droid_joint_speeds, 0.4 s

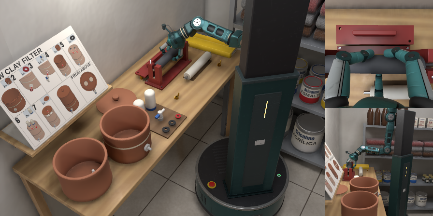R joints -47 -4 101 45 -53 95, 324 356 891, 35 39 -85, 36 -90 -26, 39, tips 0 -21 148, 18 11 148, -36 21 153. Torso joints 780. Base. Camera -1302 530 2021, 73 -6 -68, -13 -99 -6

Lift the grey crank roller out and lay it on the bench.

[0.00, 0.04, 0.39, -0.19, -0.32, 0.35, 0.84, 0.000, -0.006, 0.004, 0.013, 0.007, 0.010, -0.009, 0.007, 0.007, 0.000, 0.000, 0.000, 0.000]
